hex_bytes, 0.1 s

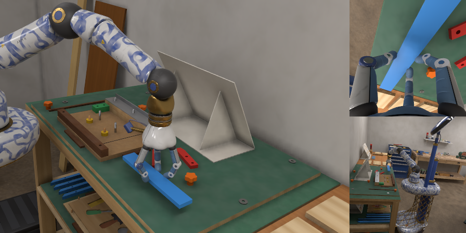R -8 521 821, 1 100 -2, 80 0 60, 39, tips 0 -35 147, 18 16 144, -18 16 144. Base. Camera 593, 3 39 92, 100 -8 0

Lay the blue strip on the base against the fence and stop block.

8B582E742800800800D45800800800800800800800800800800800800
